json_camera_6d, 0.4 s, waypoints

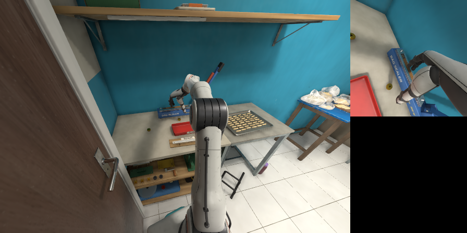R 25 -75 957, 13 69 71, -72 -43 55, 113, tips 22 0 179, 33 135 178, 9 133 178, -14 57 94, -31 55 84. Camera 1423, 0 -81 -59
{"arm": {"position": [0.025, -0.075, 0.957], "rotation": [-0.682, 0.583, -0.443, -0.720, -0.426, 0.548], "gripper": 0.113, "thumb": [0.022, 0.000, 0.179], "index": [0.033, 0.135, 0.178], "middle": [0.009, 0.133, 0.178], "ring": [-0.014, 0.057, 0.094], "little": [-0.031, 0.055, 0.084]}}

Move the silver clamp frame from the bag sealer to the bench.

{"arm": {"position": [0.016, -0.093, 0.985], "rotation": [-0.855, 0.394, -0.338, -0.512, -0.530, 0.676], "gripper": 0.086, "thumb": [0.022, 0.012, 0.177], "index": [0.034, 0.116, 0.178], "middle": [0.009, 0.113, 0.178], "ring": [-0.014, 0.057, 0.094], "little": [-0.030, 0.056, 0.084]}}
